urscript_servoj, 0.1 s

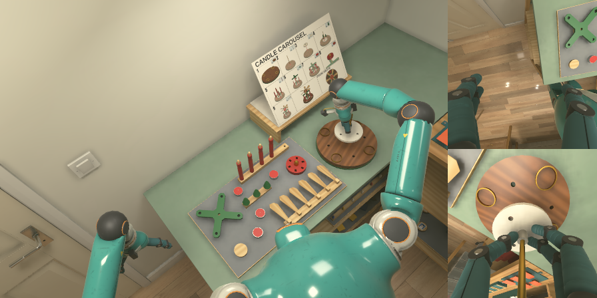R joints 116 71 -124 78 111 -77 45, 502 -444 126, -12 -22 -97, 91 -43 -1, 16, tips 0 -15 145, 12 23 146, -12 14 147. L joints 115 117 -76 121 -61 108 -58, 270 418 314, 1 1 -100, 0 -100 -1, 126, tips 0 75 145, 12 -74 147, -12 -74 147. Torso joints 477. Base. Camera -161 193 1286, 56 -11 -82, -38 -92 -14
servoj([2.0224, 1.2322, -2.1689, 1.3602, 1.9342, -1.3411, 0.7779]) # right
rq_move(222) # right
set_thumb([0.000, -0.015, 0.145]) # right
set_index([0.012, 0.023, 0.146]) # right
set_middle([-0.012, 0.014, 0.147]) # right
servoj([2.0136, 2.0494, -1.3238, 2.1063, -1.0619, 1.8924, -1.0062]) # left
rq_move(0) # left
set_thumb([0.000, 0.075, 0.145]) # left
set_index([0.012, -0.074, 0.147]) # left
set_middle([-0.012, -0.074, 0.147]) # left
set_torso([0.477])
set_base([0.000, 0.000, 0.0000])

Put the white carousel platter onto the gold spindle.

servoj([1.9548, 1.2125, -2.1607, 1.3577, 1.9181, -1.2828, 0.7954]) # right
rq_move(252) # right
set_thumb([0.000, -0.011, 0.144]) # right
set_middle([-0.012, 0.008, 0.145]) # right
servoj([2.0103, 2.0471, -1.3274, 2.1056, -1.0638, 1.8894, -1.0071]) # left
set_base([0.000, 0.000, -0.0002])
